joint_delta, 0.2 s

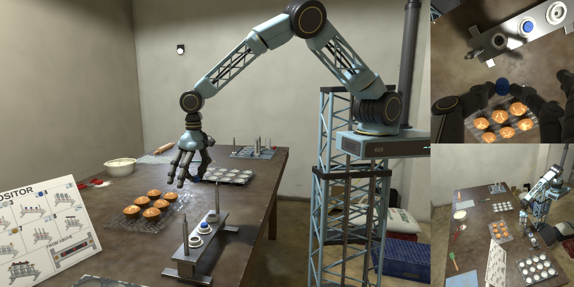R joints 68 46 -24 88 22 50 -50, 135 -747 241, -1 -1 -100, 64 -77 0, 19, tips 0 -22 175, 30 96 176, 0 20 177, -30 95 176. Torso joints 721. Base. Camera 1155 -733 566, -98 6 -20, 7 100 -3

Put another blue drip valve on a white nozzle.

R506501503498503502495485t500518493i500500500m500472487r500500500 B511500508
